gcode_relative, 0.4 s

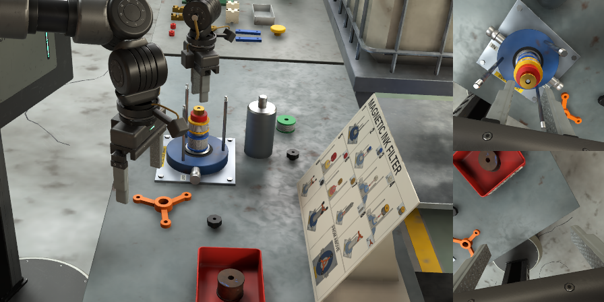R 564 -267 283, 0 0 -100, 0 -100 0, 110. L 456 231 197, 0 0 -100, 74 -67 0, 38. Base. Camera 1039 -1116 947, -30 80 -53, 92 38 5

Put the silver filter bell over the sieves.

T2 G91 G1 X50.2 Y45.3 Z49.3 A0.2 B0.2 C7.5 S40.7
